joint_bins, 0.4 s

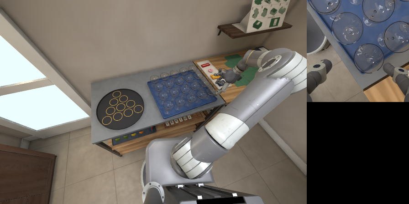R joints 57 47 23 77 -25 75 -38, 558 -386 194, 7 22 -97, 93 -36 -1, 100, tips 0 -63 176, 30 123 158, 0 61 178, -30 123 158. Torso joints 863. Camera 10 152 859, 55 -3 -84, -5 -100 0

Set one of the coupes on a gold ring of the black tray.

121 144 121 118 144 107 167 169 128 128 128 128 128 128 128 128 128 128 128 128 128
